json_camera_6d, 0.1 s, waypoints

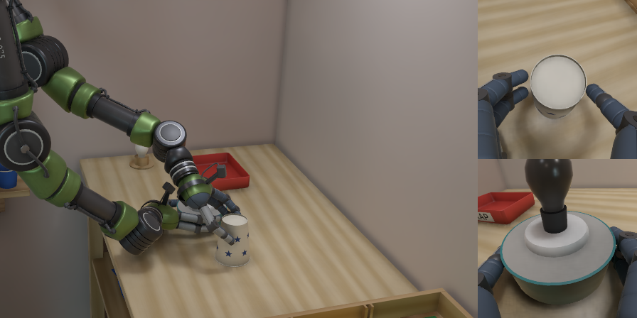R -100 130 1708, 71 -2 70, 66 34 -67, 112, tips 0 -64 145, 12 65 147, -12 65 147. L -16 151 1544, 66 72 22, -13 39 -91, 70, tips 0 44 146, 12 -42 146, -12 -43 147. Base. Camera 835, 6 -91 -40
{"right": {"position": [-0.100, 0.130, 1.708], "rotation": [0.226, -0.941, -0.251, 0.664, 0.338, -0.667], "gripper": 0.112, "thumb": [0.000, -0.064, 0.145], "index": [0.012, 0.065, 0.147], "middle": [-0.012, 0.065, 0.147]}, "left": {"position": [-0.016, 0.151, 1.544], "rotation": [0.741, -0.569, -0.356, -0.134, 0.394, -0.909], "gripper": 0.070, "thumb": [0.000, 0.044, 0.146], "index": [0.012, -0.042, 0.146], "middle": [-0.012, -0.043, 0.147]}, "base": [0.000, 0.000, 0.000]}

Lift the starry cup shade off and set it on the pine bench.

{"right": {"position": [-0.100, 0.130, 1.708], "rotation": [0.218, -0.943, -0.253, 0.665, 0.333, -0.668], "gripper": 0.097, "thumb": [0.000, -0.027, 0.145], "index": [0.012, 0.036, 0.149], "middle": [-0.012, 0.036, 0.149]}, "left": {"position": [-0.020, 0.144, 1.541], "rotation": [0.743, -0.570, -0.350, -0.127, 0.393, -0.911], "gripper": 0.074, "thumb": [0.000, 0.047, 0.145], "index": [0.012, -0.046, 0.146], "middle": [-0.012, -0.046, 0.147]}, "base": [0.000, 0.000, 0.000]}
